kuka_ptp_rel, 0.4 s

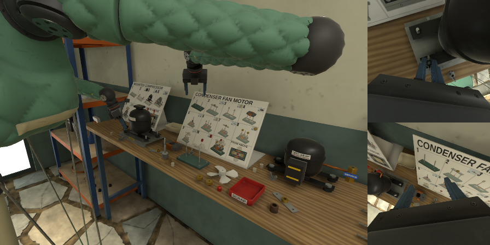R joints 65 67 -74 128 -121 68 42, 681 -275 284, 45 18 -88, 36 -93 0, 76. L joints 60 54 -95 121 -133 56 33, 614 159 53, 27 -26 -93, -70 -71 0, 13. Torso joints 822. Base. Camera -228 -720 459, 83 47 -31, 49 -87 0

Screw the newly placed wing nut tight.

L: PTP_REL {A1 2.81, A2 0.33, A3 -2.48, A4 -1.50, A5 7.43, A6 -3.82, A7 -15.84}
L: GRIP(0.0)
